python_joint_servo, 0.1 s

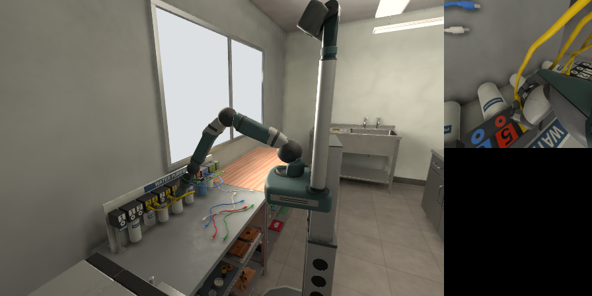R joints -3 56 94 -6 -106, 706 -1 177, 63 -55 -55, 14 78 -61, 2, tips 18 34 107, 19 59 108, 7 44 63. Torso joints 794. Base. Camera -1 1002 768, 36 -90 -25, -93 -37 -4
arm.servo_j([-0.054, 0.970, 1.643, -0.099, -1.845])
arm.gripper.move(0.002)
arm.move_thumb(0.018, 0.034, 0.107)
arm.move_index(0.019, 0.059, 0.108)
arm.move_middle(0.007, 0.044, 0.063)
torso.move(0.794)
base.move(0.000, 0.000, 0.000)

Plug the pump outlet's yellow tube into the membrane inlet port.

arm.servo_j([-0.051, 0.983, 1.612, -0.078, -1.848])
arm.gripper.move(0.000)
arm.move_thumb(0.021, 0.056, 0.093)
arm.move_index(0.023, 0.039, 0.094)
